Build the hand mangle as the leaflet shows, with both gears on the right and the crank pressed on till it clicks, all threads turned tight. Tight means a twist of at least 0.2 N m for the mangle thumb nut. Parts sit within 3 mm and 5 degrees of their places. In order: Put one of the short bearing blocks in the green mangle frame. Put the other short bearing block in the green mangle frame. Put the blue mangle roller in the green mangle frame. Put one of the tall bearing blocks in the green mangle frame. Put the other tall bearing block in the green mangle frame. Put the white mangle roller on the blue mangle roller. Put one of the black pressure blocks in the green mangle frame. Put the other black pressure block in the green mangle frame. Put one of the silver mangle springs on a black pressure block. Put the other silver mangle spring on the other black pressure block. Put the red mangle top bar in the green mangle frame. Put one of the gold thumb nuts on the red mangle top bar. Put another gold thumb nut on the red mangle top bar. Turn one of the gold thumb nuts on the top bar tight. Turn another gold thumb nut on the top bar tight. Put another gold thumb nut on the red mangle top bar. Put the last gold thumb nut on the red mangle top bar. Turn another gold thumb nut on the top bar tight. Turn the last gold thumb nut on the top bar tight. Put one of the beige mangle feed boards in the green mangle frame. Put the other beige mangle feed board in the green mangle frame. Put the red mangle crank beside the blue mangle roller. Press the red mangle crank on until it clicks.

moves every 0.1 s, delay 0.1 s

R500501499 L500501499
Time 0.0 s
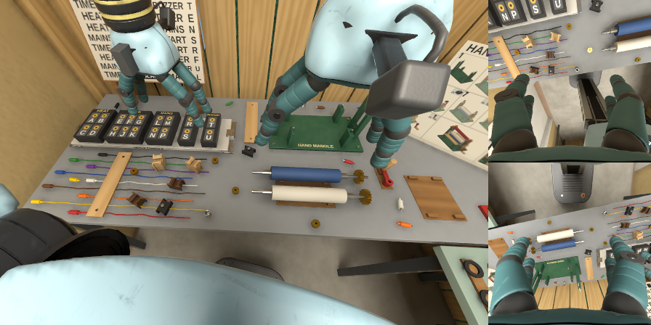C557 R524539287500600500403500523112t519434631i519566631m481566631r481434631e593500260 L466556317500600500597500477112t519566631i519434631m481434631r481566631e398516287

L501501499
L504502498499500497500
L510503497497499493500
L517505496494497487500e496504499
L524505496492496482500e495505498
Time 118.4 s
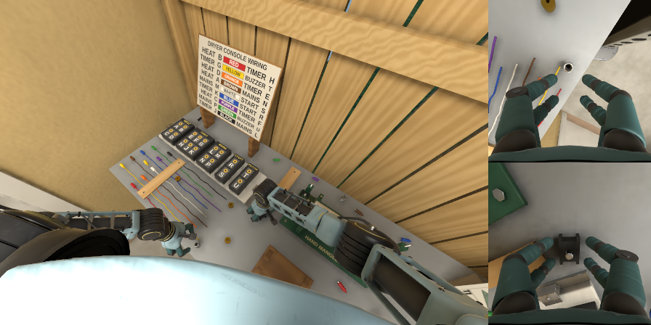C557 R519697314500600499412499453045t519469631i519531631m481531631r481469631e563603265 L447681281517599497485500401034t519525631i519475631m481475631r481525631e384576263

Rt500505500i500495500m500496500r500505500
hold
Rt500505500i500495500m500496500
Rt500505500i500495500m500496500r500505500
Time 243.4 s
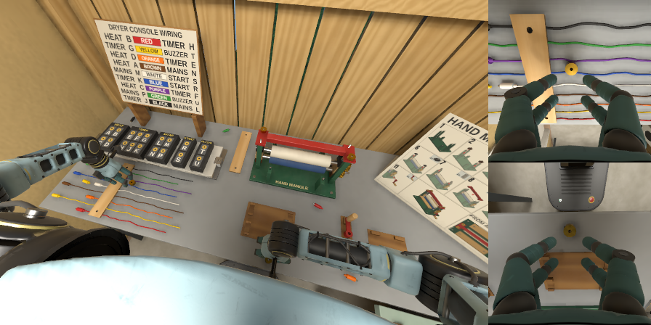C557 R525668271500600500403500523036t519474631i519526631m481526631r481474631e597601249 L373668338500600500597500477036t518526631i519474631m481474631r481526631e386570276

R500531500
R500531499
R501526499
R501521499
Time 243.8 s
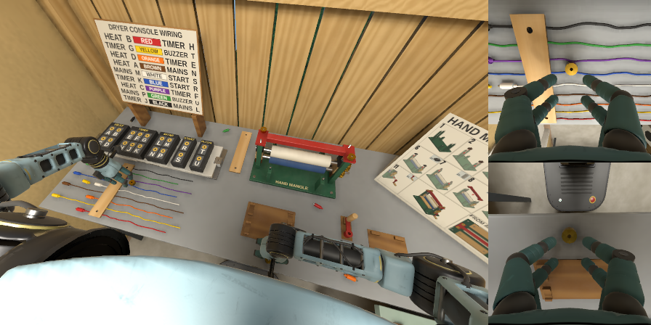C557 R524678272500600500403500523036t519474631i519526631m481526631r481474631e594603248 L373668338500600500597500477036t518526631i519474631m481474631r481526631e386570276

R500513499
hold
hold
Rt500505500i500495500m500496500r500505500
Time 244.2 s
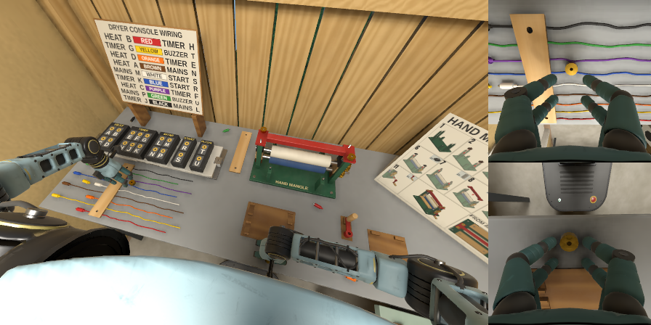C557 R524682272500600500403500523036t519474631i519526631m481526631r481474631e593604248 L373668338500600500597500477036t518526631i519474631m481474631r481526631e386570276

hold
Rt500505500m500496500r500505500
Rt500505500i500495500m500496500r500505500
Rt500505500i500496500m500496500r500505500
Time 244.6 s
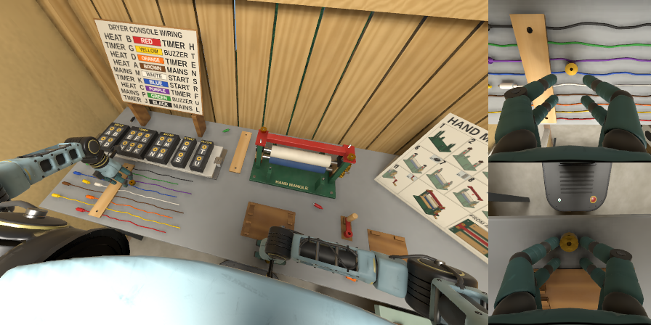C557 R524682272500600500403500523026t519479631i519522631m481523631r481478631e593604248 L373668338500600500597500477036t518526631i519474631m481474631r481526631e386570276

Rt500505500i500496500m500496500r500505500
Rt500500499i500501500m500496501r500505500
Rt500499500m500496501r500505500
Rm500496500r500505500
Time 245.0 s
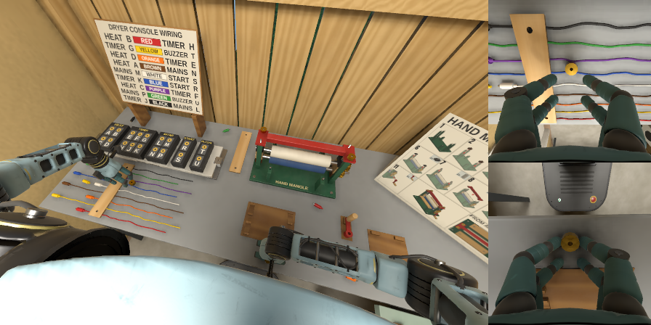C557 R524682272500600500403500523024t519481631i519521631m481518631r481484631e593604248 L373668338500600500597500477036t518526631i519474631m481474631r481526631e386570276

Rm500494500r500505500
Rm500494500r500505500
Rm500495500r500505500
Rm500495500r500505500
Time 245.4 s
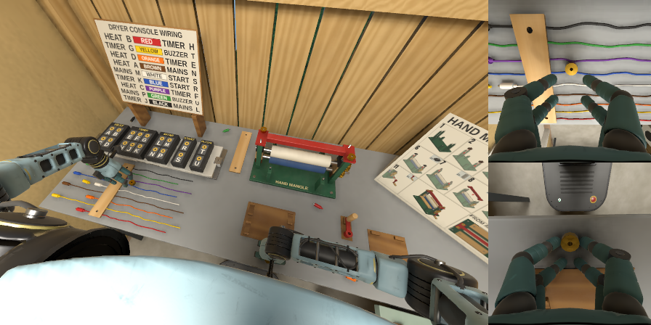C557 R524682272500600500403500523025t519480632i519521631m481512631r481490631e593604248 L373668338500600500597500477036t518526631i519474631m481474631r481526631e386570276

Rm500494500r500505500
Rr500504500
Rt500502499i500498499m500498499r500501499
Rt500506498i500492498m500494497r500506497
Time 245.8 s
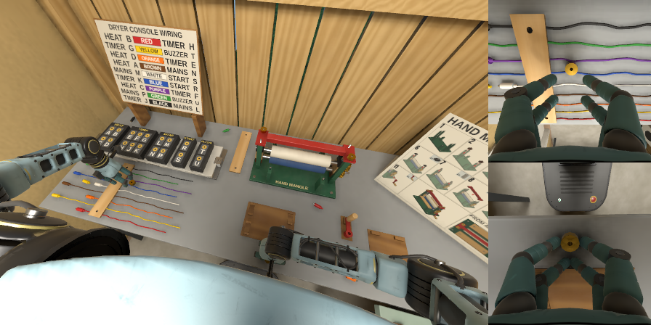C557 R524682272500600500403500523025t519480631i519521631m481508632r481494631e593604248 L373668338500600500597500477036t518526631i519474631m481474631r481526631e386570276

Rt500509497i500487496m500489494r500511494
Rt500510497i500486496m500487494r500513494
Rm500488494
hold
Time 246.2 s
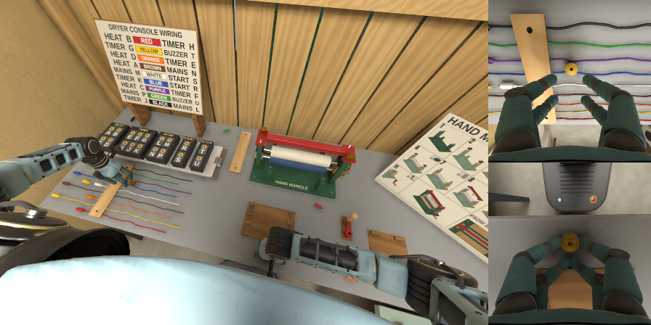C557 R524682272500600500403500523021t519483631i519520631m481506630r481495630e593604248 L373668338500600500597500477036t518526631i519474631m481474631r481526631e386570276

hold
Ri500486495 L501511499
L502521498499499500500
L503529498
L502530498
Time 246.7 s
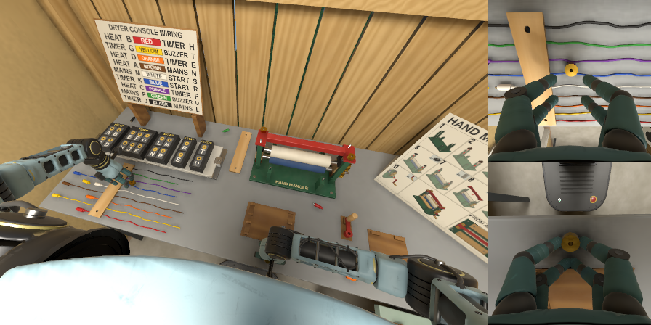C557 R524682272500600500403500523021t519483631i519520631m481506630r481495630e593604248 L373672337500600500597500477036t518526631i519474631m481474631r481526631e388575277

L501527499
L501521499
L501512499
L500506499
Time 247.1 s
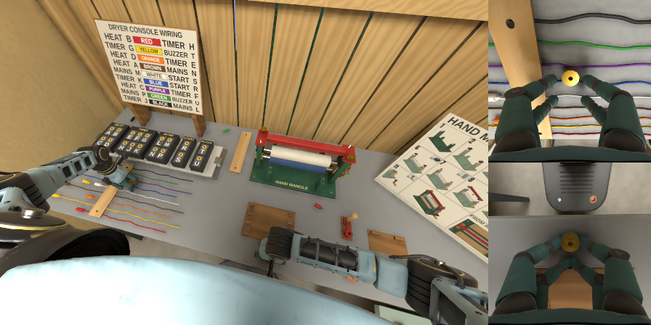C557 R524682272500600500403500523021t519483631i519520631m481506630r481495630e593604248 L374681337500600499597499478036t518526631i519474631m481474631r481526631e393581279

hold
Lt500495500i500504500m500505500r500496500
hold
Li500504500m500505500r500496500
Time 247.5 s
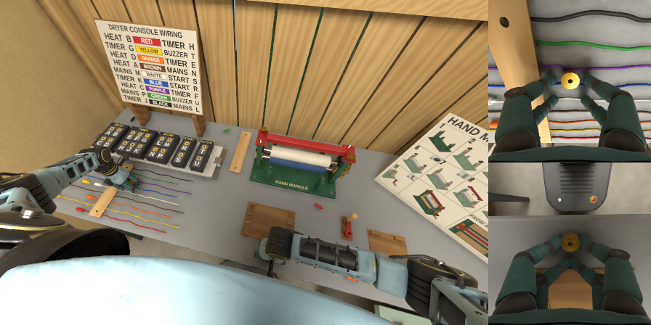C557 R524682272500600500403500523021t519483631i519520631m481506630r481495630e593604248 L374682337500600499597500478032t518524631i519476631m481476631r481525631e393581279

Lt500496500i500504500m500505500r500496500
Lt500496500i500504500m500505500r500496500
Lt500496500i500504500m500505500r500496500
Lt500498500i500504500m500505500r500496500
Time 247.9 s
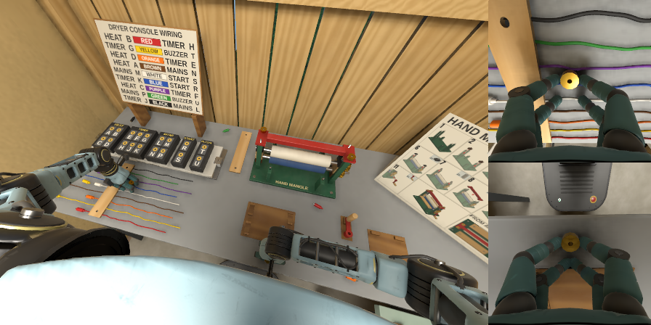C557 R524682272500600500403500523021t519483631i519520631m481506630r481495630e593604248 L374682337500600499597500478023t518519631i519480631m481482631r481520631e393581279

Lt500501500i500499500m500505500r500496500
Lm500505500r500496501
Lm500505500r500496501
Lm500505500r500496500
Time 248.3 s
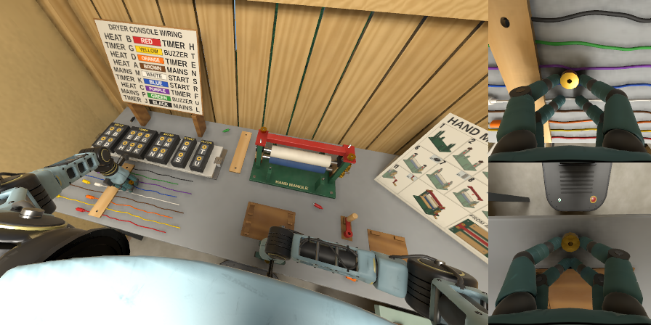C557 R524682272500600500403500523021t519483631i519520631m481506630r481495630e593604248 L374682337500600499597500478025t518520631i519479631m481487631r481516631e393581279

Lm500505500r500495500
Lm500505500r500494500
Lm500505500r500495500
Lr500495500
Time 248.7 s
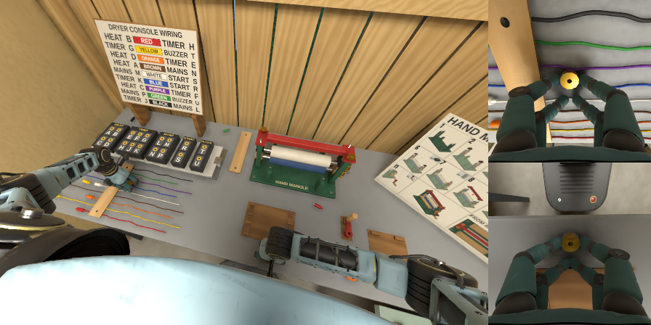C557 R524682272500600500403500523021t519483631i519520631m481506630r481495630e593604248 L374682337500600499597500478025t518520631i519479631m481493631r481510631e393581279

Lr500495500
Lt500496499i500505499m500505498r500495498
Lt500495500i500505500m500502499r500496499
Lt500498500
Lt500498499i500504499m500506498r500494498
Lt500495498i500509497m500511495r500489495
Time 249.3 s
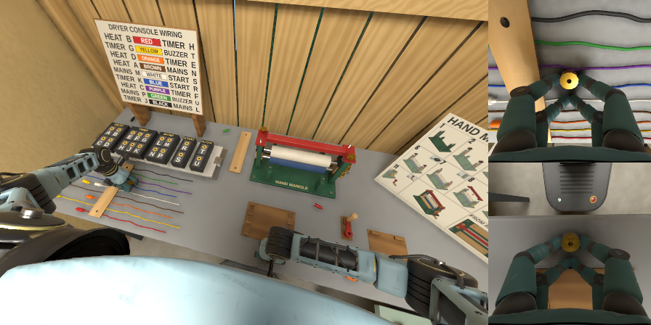C557 R524682272500600500403500523021t519483631i519520631m481506630r481495630e593604248 L374682337500600499597500478022t518519631i519480632m481494632r481507632e393581279

Lt500492497i500513495m500515493r500485493
hold
Lt500491497
hold
hold
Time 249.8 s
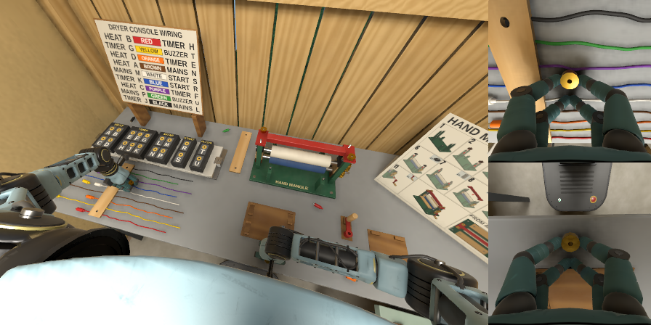C557 R524682272500600500403500523021t519483631i519520631m481506630r481495630e593604248 L374682337500600499597500478020t518518631i519482631m481495631r481506631e393581279

R501489499 L501488499
R503476500 L502476499e484477494
R513465505501500500500 L511465499
R526462511502500499500 L524461499
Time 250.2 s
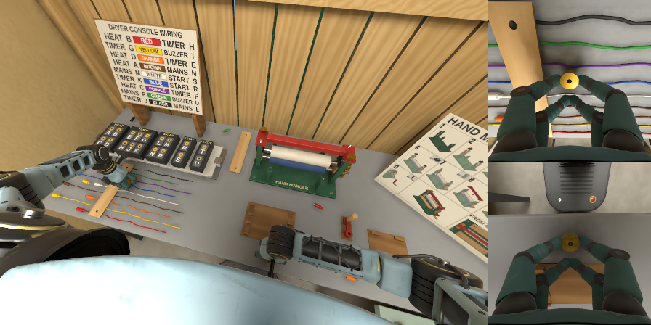C557 R526675272500600500403500523021t519483631i519520631m481506630r481495630e596602248 L375675337500600500597500478020t518518631i519481631m481495631r481506631e389575277

R543466519504500499500 L543463498500499499500
R557471525506500498500 L559467498500498499500
R566475529507500498500 L569471498500497499500
R569476531507500498500 L572472498
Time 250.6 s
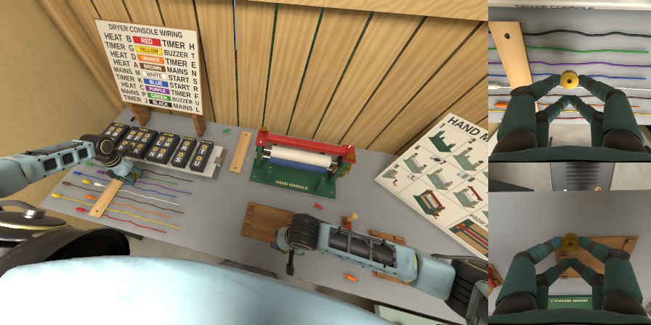C557 R543664280501600507403500523021t519483631i519520631m481506630r481495630e609592245 L392663337500600500598500479020t518518631i519481631m481495631r481506631e384565275

R569476531506500498500 L572472499500498499500
R567477530507500498500e531459481 L573472499500498499500
R559479526506500498500 L573472499500498499500
R549483521505500498500t500507498 L570473499500498500500
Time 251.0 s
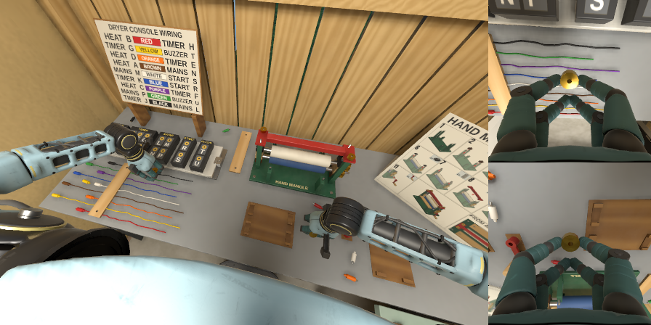C557 R565656291503599514403500523021t519483631i519520631m481506630r481495630e621578238 L416653337500600500598500482020t518518631i519481631m481495631r481506631e384565277

R531489513 L562476499500498500500
R515496506502500499500 L550481499
L531489499500499499500
L514495499
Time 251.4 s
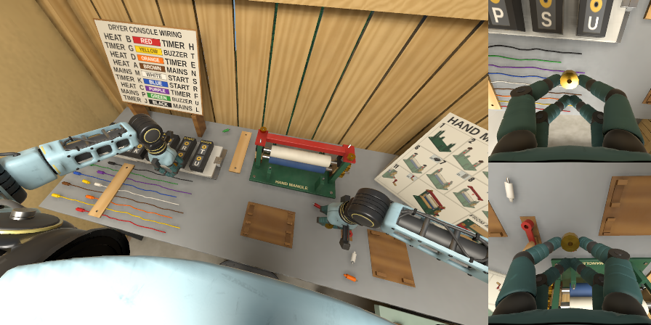C557 R573653295504598517403500523021t519482631i519519631m481506630r481495630e623574236 L435646338499600500599501484020t518518631i519481631m481495631r481506631e388571281

hold
hold
hold
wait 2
B504498500
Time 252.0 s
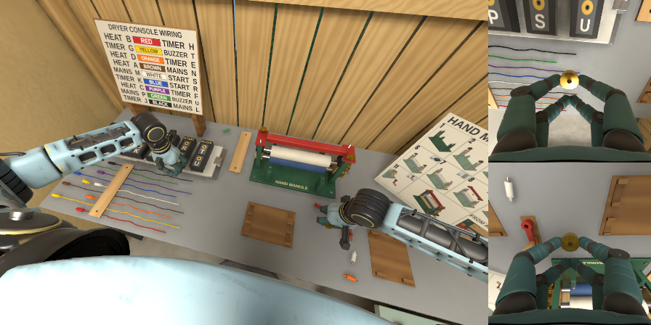C557 R573653295504598517403500523021t519482631i519519631m481506630r481495630e623574236 L436646338500600500599500484020t518518631i519481631m481495631r481506631e388571281

B514491500
B528483500
B538476500
B542474500
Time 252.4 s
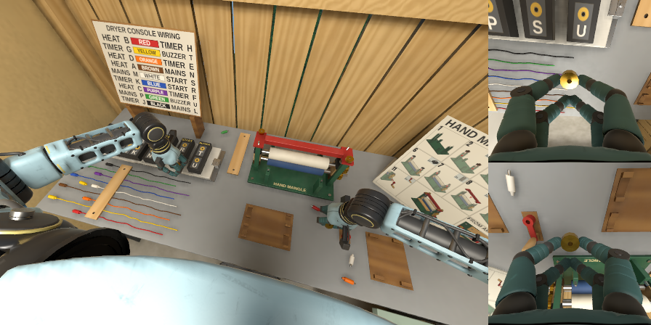C557 R574652296504598518403500523021t519482631i519519631m481506630r481495630e626574239 L436645338501600501599499484020t518518631i519481631m481495631r481506631e392571284

B536477500
B524485500
B509494500
hold
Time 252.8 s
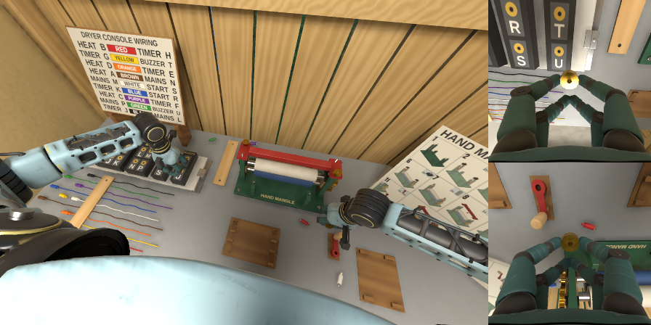C557 R572653294503599517403500523021t519482631i519519631m481506630r481495630e621574234 L435646337500600500599500484020t518518631i519481631m481495631r481506631e387571279

hold
hold
hold
hold
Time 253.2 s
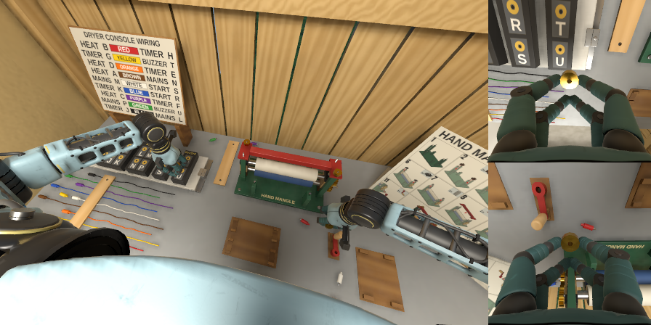C557 R573653295504598517403500523021t519482631i519519631m481506630r481495630e623574236 L436646338500600500599500484020t518518631i519481631m481495631r481506631e389571281

hold
hold
R501481507499499500500 L510483498
R504462517497498501500 L523465499500499500500
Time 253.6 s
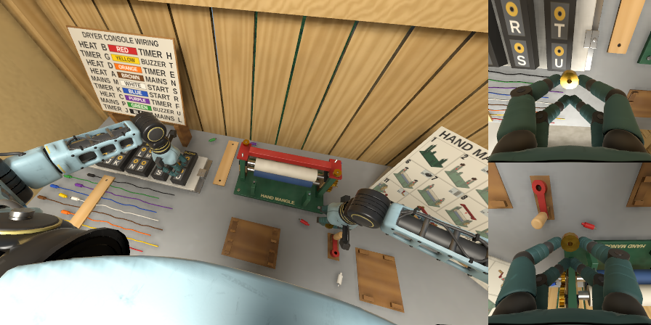C557 R573653295504598517403500523021t519482631i519519631m481506630r481495630e623574236 L436645338500600500599500484020t518518631i519481631m481495631r481506631e389571281

R506442527496497501500 L538448499500498500500
R507435533495496501500 L548444499
R508437544494495501500 L559451498500498500500
R510446555494495501500 L569464498500497500500
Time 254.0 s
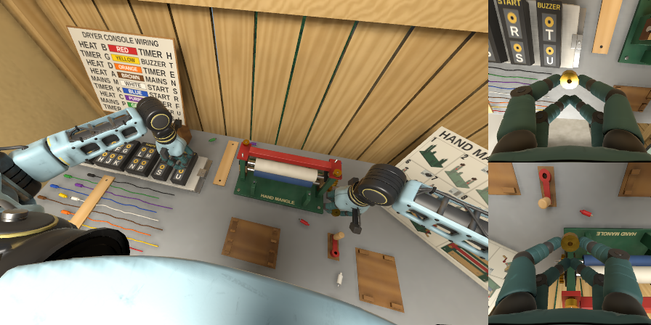C557 R575633305503599513402500519021t519482631i519519631m481506630r481495630e623568242 L449628338500600500599500486020t518518631i519481631m481495631r481506631e394573288

R513464567494495501500 L577480498
R514480575494495501500 L581491499500497500500e562523538
R515492579495495501500 L583497498e566518534
R514500577496496501500 L579501497500498500500e566513528
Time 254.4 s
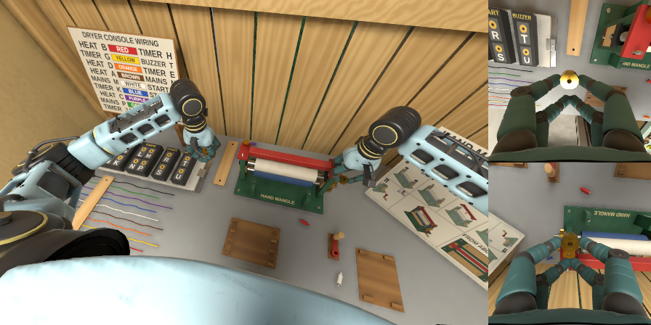C557 R579621328500600504401500513021t519482631i519519631m481506630r481495630e614568261 L475621338500600500599500489020t518518631i519481631m481495631r481506631e414582301

R512510562497497500500 L565509497
R508517544499498499500 L546517497t500493498i500513495
R505516523 L525516498501499499500
R502510509
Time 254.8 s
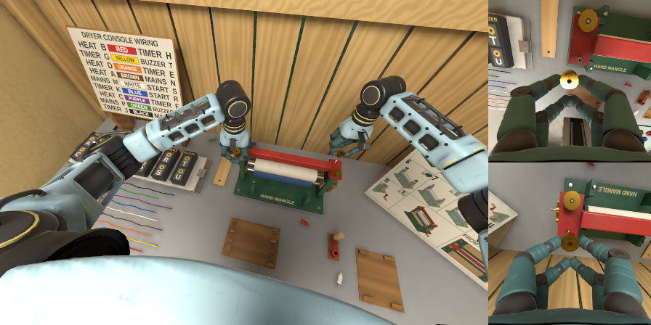C557 R582624348499600499400499509021t519482631i519519631m481506630r481495630e601567275 L497624337499600500600501490020t518518631i519482631m481495631r481506631e430585305

R501504502501500499500
R500502499
hold
hold
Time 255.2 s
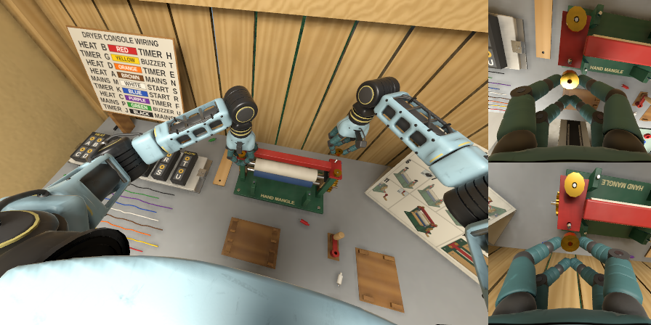C557 R583625350500600500400500509021t519482631i519519631m481506630r481495630e600567275 L498625337500600500600500491020t518518631i519482631m481495631r481506631e430586306

hold
hold
R499500499
hold
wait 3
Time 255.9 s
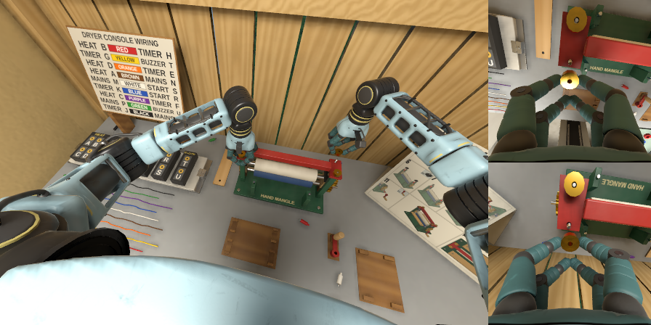C557 R583626350500600500400500509021t519482631i519519631m481506630r481495630e600567275 L498626337500600500600500491020t518518631i519482631m481495631r481506631e430586305

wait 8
R499501498 L500501499
R499501496 L500502501
R499502493 L500502503501500499500
R500502492 L500502505
R500503492 L500502505
R500502493 L501502505501500500500
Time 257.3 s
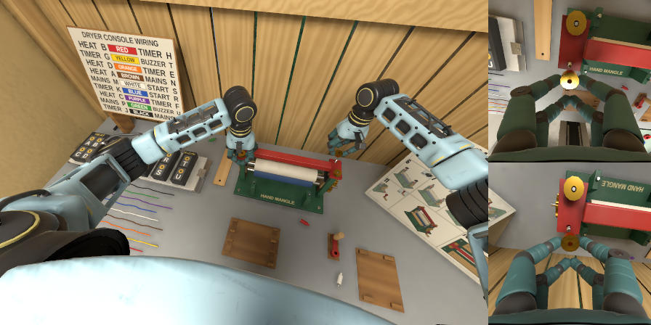C557 R583626348500600500400500509021t519482631i519519631m481506630r481495630e602568274 L498626339501600501600499491020t518518631i519482631m481495631r481506631e430586306

R500503493499500500500 L501503505
R500503493 L501503505502500500500
R500504494 L500503504
R500505496 L500503503
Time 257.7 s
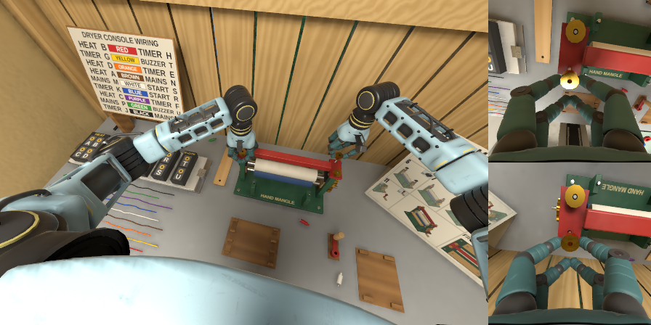C557 R583627346500600499400500509021t519482631i519519631m481506630r481495630e603569272 L498627341501600502600500491020t518518631i519482631m481495631r481506631e431585306

R499506498 L499504502
R499507499 L499506501
R499507499 L499507500
R500507499 L500507499
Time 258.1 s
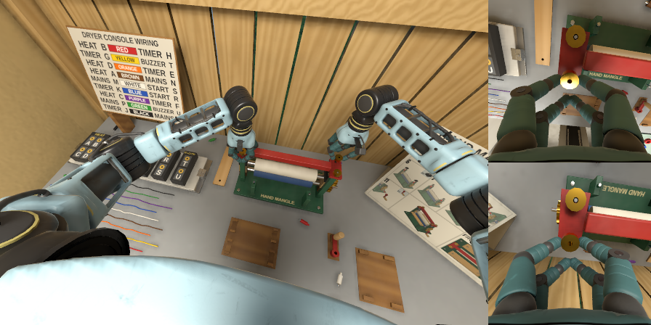C557 R583629346500600499400500509021t519482631i519519631m481506630r481495630e603570272 L498628342501600503600500491020t518518631i519482631m481495631r481506631e431586306

R500506498 L500506499
L500506499
L500506499
R500500499 L500500499
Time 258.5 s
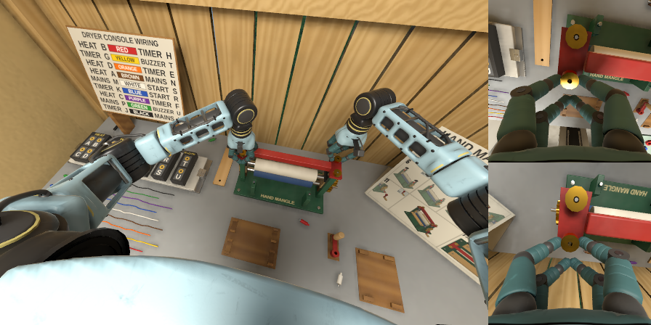C557 R583631346500600499400500509021t518482631i519519631m481506630r481495630e603570272 L498631342500600503600500491020t518518631i519482631m481495631r481506631e431586305

hold
hold
hold
hold
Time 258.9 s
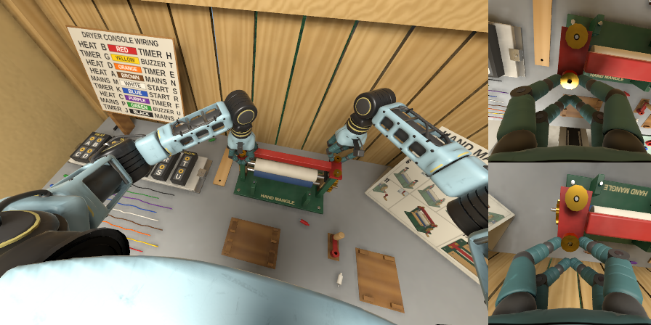C557 R583631346500600499400500509021t518482631i519519631m481506630r481495630e603570272 L499631342500600503600500491020t518518631i519482631m481495631r481506631e431586305

hold
R503500497500524500500 L495501499499524500500
R506500496501547500500 L491502500498548501500
R508500494501565500500 L489502503498565501500
